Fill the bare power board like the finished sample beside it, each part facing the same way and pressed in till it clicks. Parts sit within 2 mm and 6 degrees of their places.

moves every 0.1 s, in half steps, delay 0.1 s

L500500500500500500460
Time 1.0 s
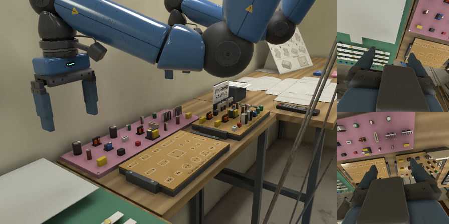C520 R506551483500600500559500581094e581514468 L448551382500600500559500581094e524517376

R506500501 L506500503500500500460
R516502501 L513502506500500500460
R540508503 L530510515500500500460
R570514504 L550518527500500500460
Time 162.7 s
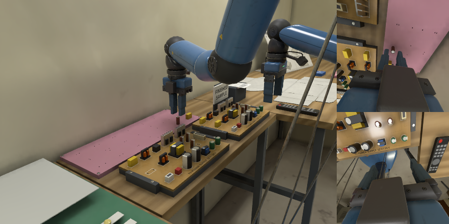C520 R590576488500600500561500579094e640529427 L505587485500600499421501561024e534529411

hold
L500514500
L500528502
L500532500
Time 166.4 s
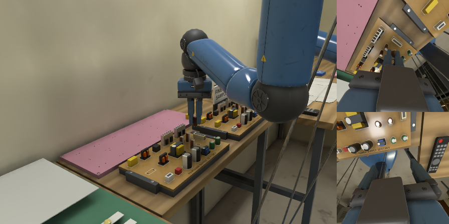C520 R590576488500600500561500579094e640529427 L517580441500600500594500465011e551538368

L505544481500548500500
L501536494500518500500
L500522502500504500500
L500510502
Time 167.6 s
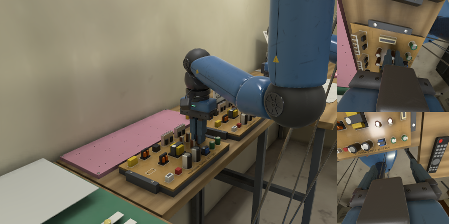C520 R590576488500600500561500579094e640529427 L518591437500600500579500439011e553538365

L500508500
L500516500
L500516500
L500520500
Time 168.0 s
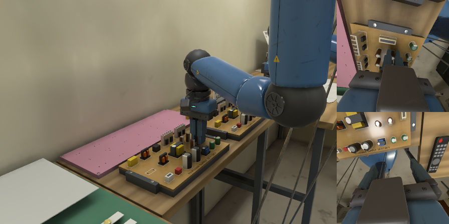C520 R591576488500600500561500579094e640529427 L518592437500600500579500439011e552538365

hold
hold
hold
L500514500
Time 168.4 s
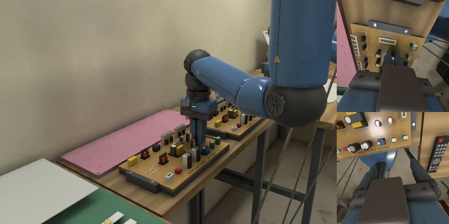C520 R591576488500600500561500579094e640529427 L518592437500600500579500439011e552538365

L500506500
L500502500
L500498500500500500510
L500498500500500500509
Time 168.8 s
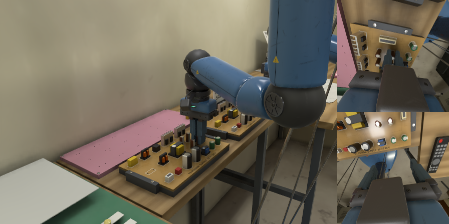C520 R590576488500600500561500579094e640529427 L518592437500600500579500439011e553538365

hold
hold
L500496500
L500486500500500500503
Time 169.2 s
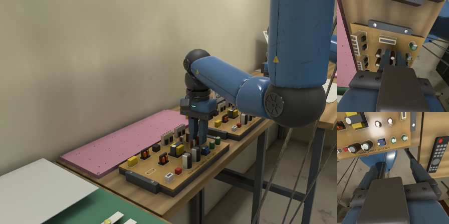C520 R590576488500600500561500579094e640529427 L519591437500600500579500439020e552538365

L500472502
L500462512
L500456526
L498468559
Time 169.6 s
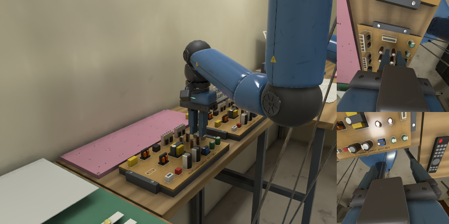C520 R590576488500600500561500579094e640529427 L518583440500600500579500439023e551538368

L495482592
L494494609
L493498614
L495500615
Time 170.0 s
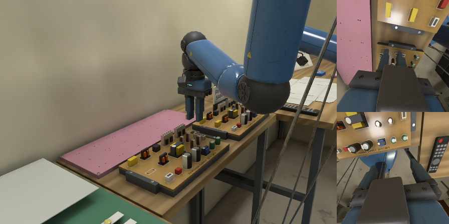C520 R590576488500600500561500579094e640529427 L517581463500600500579499439023e543537389

L495500613
L495500613
L494502610
L494516594
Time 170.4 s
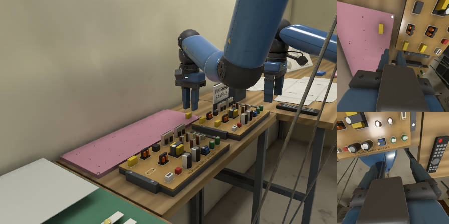C520 R590576488500600500561500579094e640529427 L516582488500600499579499439023e538529412

L496530572
L497532540
L500528512
L500516500
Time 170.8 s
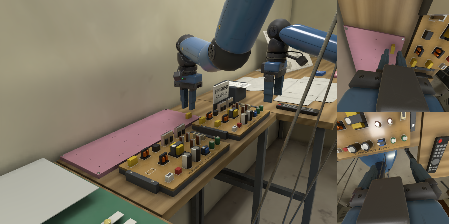C520 R590576489500600500561500579094e640529427 L515588499500600499579499439023e536523422

L500504498
hold
hold
L500514500
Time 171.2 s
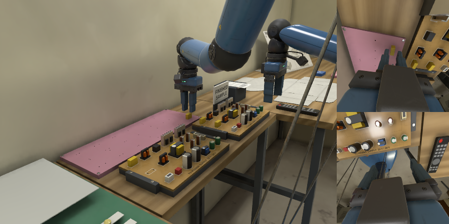C520 R590576488500600500561500579094e640529427 L516589498500600500579500439023e536524421

L500526500
L500526500
L500522500
L500516498
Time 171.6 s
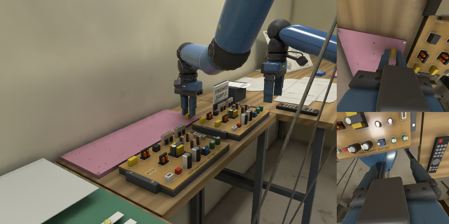C520 R590576488500600500561500579094e640529427 L516594498500600500579500439023e536523422

L500508500
hold
L500500500
L500500500500500500486
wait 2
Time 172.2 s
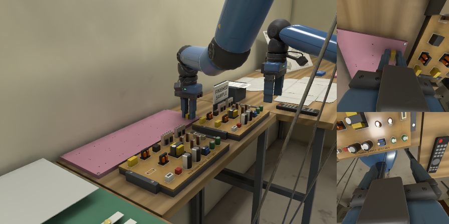C520 R590576488500600500561500579094e640529427 L516595498500600500579500439023e536523422

hold
hold
L500500500500500500497
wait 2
L500484500
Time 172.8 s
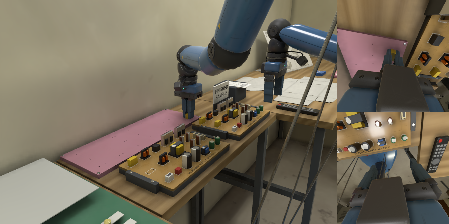C520 R590576488500600500561500579094e640529427 L516595498500600500579500439011e535523422

L500468498500500500494
L496452487500500500494
L490442472500500500495
L482444440
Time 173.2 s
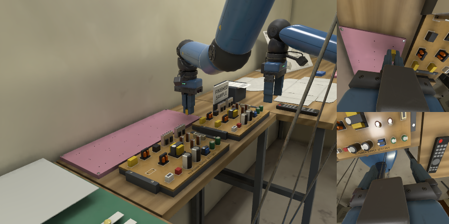C520 R590576488500600500561500579094e640529427 L515587497500600500579500439011e536525418

L472454410
L467474393
L464492387
L463500384
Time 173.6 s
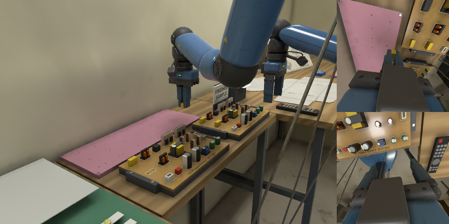C520 R590576488500600500561500579094e640529427 L509579477500600501579500439011e537534400

L463500384
L465500385
L465502385
L465502385
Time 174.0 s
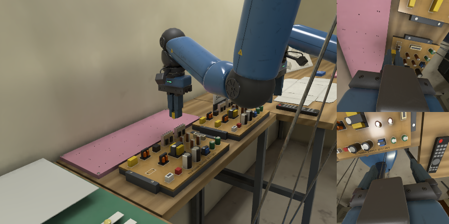C520 R590576488500600500561500579094e640529427 L501578451501600501579500439011e542538383

L465502385
L463502384
L463502384
L463510384498500502500
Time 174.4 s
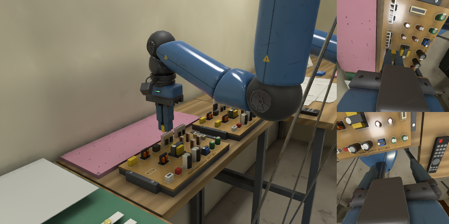C520 R590576488500600500561500579094e640529427 L493579426501600501579500439011e550538372

L466520389
L473534408
L479546434
L488546464
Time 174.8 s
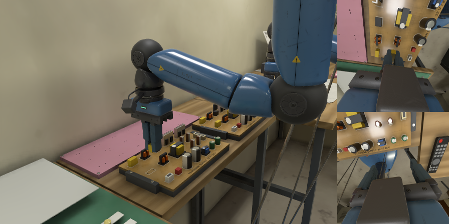C520 R590576488500600500561500579094e640529427 L486584404501600500579500439011e557538369

L494538487
L498524498
L500512500
hold
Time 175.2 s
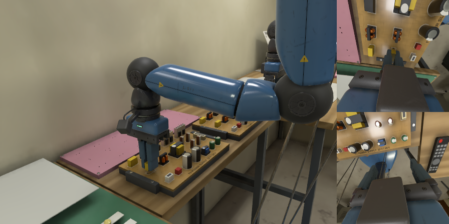C520 R590576488500600500561500579094e640529427 L485591401500600500579500439011e558538369

L500504498
L500504498
L500504500
hold
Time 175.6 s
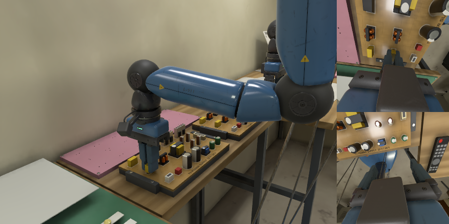C520 R590576488500600500561500579094e640529427 L485592401500600500579500439011e558538369

hold
L500500500
hold
hold
L500508500
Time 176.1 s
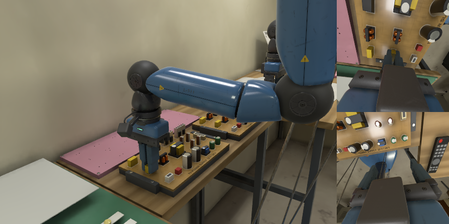C520 R590576488500600500561500579094e640529427 L485592401500600500579500439011e558538369

L500516500
L500520500
L500522500
L500522500
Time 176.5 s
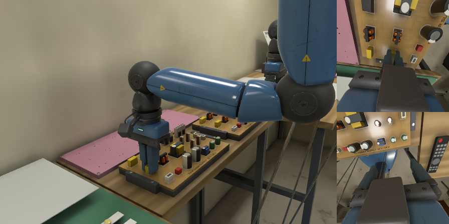C520 R591576488500600500561500579094e640529427 L485593401500600500579500439011e558538369

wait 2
L500514500
L500508500
L500502500
L500500500500500500510
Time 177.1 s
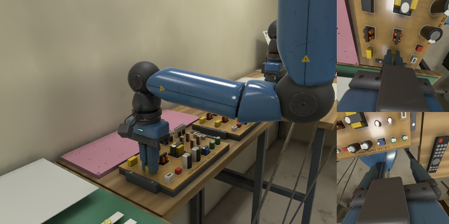C520 R590576488500600500561500579094e640529427 L485593401500600500579500439011e558538369

L500498500500500500508
hold
hold
hold
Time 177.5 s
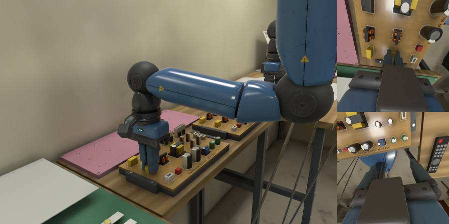C520 R590576488500600500561500579094e640529427 L485593401500600500579500439019e558538369

hold
L500498500
L500488500
L500476500
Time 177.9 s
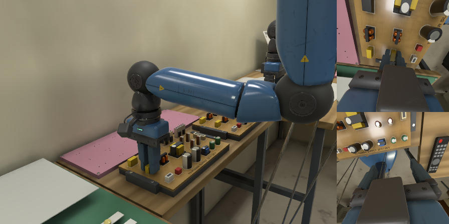C520 R590576488500600500561500579094e640529427 L485592401500600500579500439019e558538369

L502466500
L508462499500500500540
L534458502500500500540
L568456505500500500540
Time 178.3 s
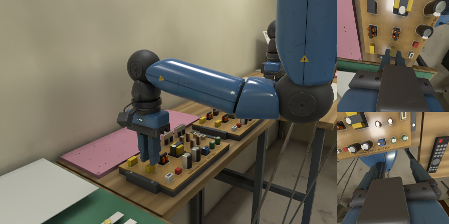C520 R590576488500600500561500579094e640529427 L487584401500600500579500439019e560537368

L602456511500500500540
L624458511500500500540
L626462509500500500540
L620468510500500498540
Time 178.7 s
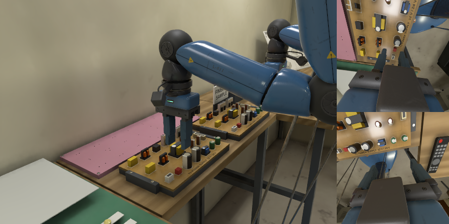C520 R590576488500600500561500579094e640529427 L510575403499600500579500439050e572533352

L596478508500500498537
L568486505
L540492505
hold
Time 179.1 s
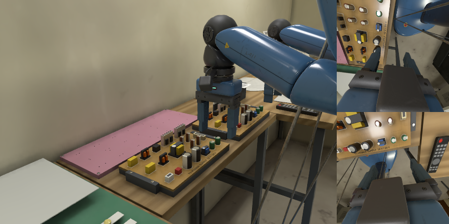C520 R590576488500600500561500579094e640529427 L529570405499600499579500439080e569529338

hold
hold
hold
hold
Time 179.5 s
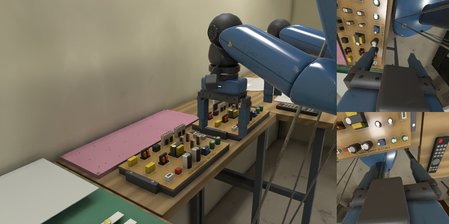C520 R590576488500600500561500579094e640529427 L530570405500600500579500439094e569529338

hold
hold
hold
hold
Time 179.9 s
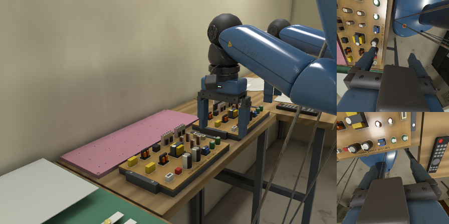C520 R590576488500600500561500579094e640529427 L530570405500600500579500439094e569529338

hold
hold
hold
hold
